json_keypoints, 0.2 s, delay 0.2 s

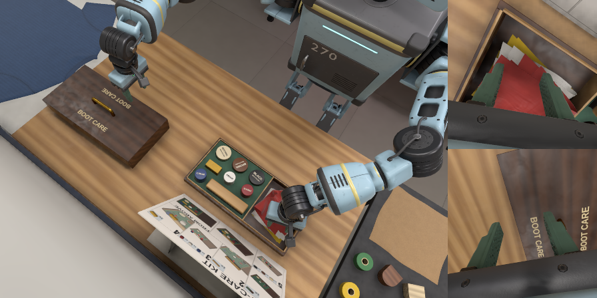R 562 -486 201, -1 -2 -100, 100 1 -1, 55. L 624 132 51, 11 7 -99, 27 -96 -4, 49. Base. Camera 881 27 969, -37 -19 -91, -57 82 6
{"right": {"points": [562.7, -483.6, 321.0, 524.3, -486.4, 201.3, 599.4, -485.9, 200.8]}, "left": {"points": [610.7, 123.8, 169.7, 633.6, 99.1, 49.5, 614.9, 165.2, 52.0]}, "base": [0.0, 0.0, 0.000]}

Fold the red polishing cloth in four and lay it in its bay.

{"right": {"points": [562.5, -484.2, 320.6, 524.3, -486.9, 200.9, 599.3, -486.4, 200.4]}, "left": {"points": [590.9, 146.7, 170.5, 613.6, 122.0, 50.2, 594.9, 188.2, 52.8]}, "base": [18.5, -23.3, 0.000]}
